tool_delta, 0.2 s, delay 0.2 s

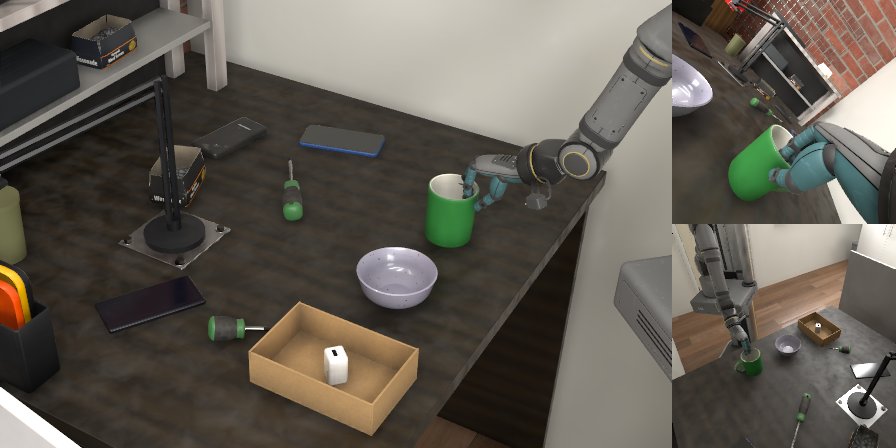R 228 880 1345, -27 94 20, -75 -33 57, 2, tips 13 31 104, 18 44 106, 3 46 106. Camera 963, 1 57 82, 100 -1 0

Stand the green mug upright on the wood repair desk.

R500508466500500500516t500490500i500511500m500511500
